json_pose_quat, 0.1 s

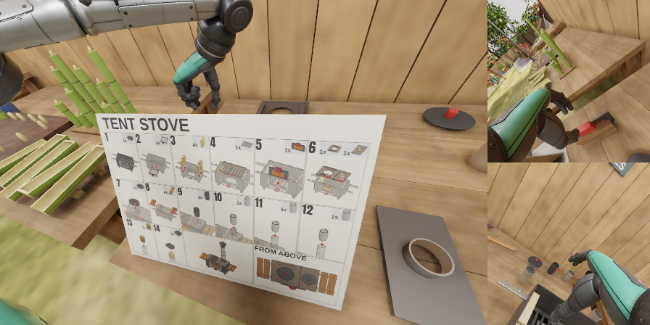R 479 -442 314, 46 1 -89, 89 0 46, 96, tips 16 -13 123, 24 106 124, 6 106 126, -10 40 66, -21 39 59. L 628 289 177, 1 8 -100, -1 -100 -8, 38, tips 15 -20 124, 23 -73 125, 6 -73 125, -10 -40 66, -21 -39 59. Base. Head 20 23. Camera 273 32 388, 61 32 -72, 31 -94 -15
{"right": {"position": [0.479, -0.442, 0.314], "rotation": [0.162, 0.686, 0.689, 0.171], "gripper": 0.096, "thumb": [0.016, -0.013, 0.123], "index": [0.024, 0.106, 0.124], "middle": [0.006, 0.106, 0.126], "ring": [-0.010, 0.040, 0.066], "little": [-0.021, 0.039, 0.059]}, "left": {"position": [0.628, 0.289, 0.177], "rotation": [0.040, -0.999, 0.004, -0.005], "gripper": 0.038, "thumb": [0.015, -0.020, 0.124], "index": [0.023, -0.073, 0.125], "middle": [0.006, -0.073, 0.125], "ring": [-0.010, -0.040, 0.066], "little": [-0.021, -0.039, 0.059]}, "base": [0.000, 0.000, 0.000], "head": [0.350, 0.401]}

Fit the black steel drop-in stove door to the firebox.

{"right": {"thumb": [0.015, -0.013, 0.122]}, "left": {"position": [0.626, 0.290, 0.169], "thumb": [0.015, -0.019, 0.125], "index": [0.023, -0.074, 0.126]}}
